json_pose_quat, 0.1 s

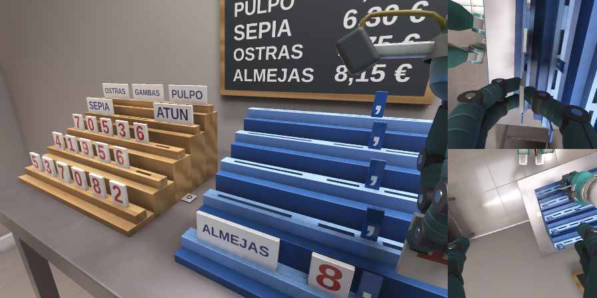R 422 -121 417, 0 0 -100, 0 100 0, 126, tips 0 -75 146, 12 74 147, -12 74 147. L 366 46 120, -6 -1 -100, 96 27 -6, 0, tips 0 8 144, 12 -8 146, -12 -7 146. Base. Head 45 19. Camera 174 66 220, 67 67 -32, 71 -71 0
{"right": {"position": [0.422, -0.121, 0.417], "rotation": [0.000, 0.000, -1.000, -0.002], "gripper": 0.126, "thumb": [0.000, -0.075, 0.146], "index": [0.012, 0.074, 0.147], "middle": [-0.012, 0.074, 0.147]}, "left": {"position": [0.366, 0.046, 0.120], "rotation": [0.019, -0.604, -0.796, 0.024], "gripper": 0.000, "thumb": [0.000, 0.008, 0.144], "index": [0.012, -0.008, 0.146], "middle": [-0.012, -0.007, 0.146]}, "base": [0.000, 0.000, 0.000], "head": [0.784, 0.324]}

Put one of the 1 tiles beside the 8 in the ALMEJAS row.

{"left": {"position": [0.366, 0.046, 0.106], "rotation": [0.025, -0.611, -0.791, 0.028], "thumb": [0.000, -0.019, 0.126], "index": [0.012, 0.015, 0.133], "middle": [-0.012, 0.017, 0.133]}}
